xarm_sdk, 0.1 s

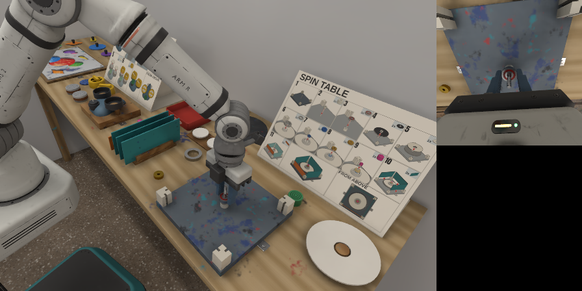R 356 -473 911, 0 1 -100, -22 -98 -1, 32. Base. Camera -61 -725 1443, 66 44 -61, 58 -81 4
arm.set_servo_cartesian([356.4, -473.1, 910.8, -179.4, 0.4, -12.6])
arm.set_gripper_position(248)
base.move(0.0, 0.0, 0.0)

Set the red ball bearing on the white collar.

arm.set_servo_cartesian([357.1, -473.2, 898.5, -179.6, 0.2, -12.6])
arm.set_gripper_position(0)
base.move(0.1, 0.0, 0.0)
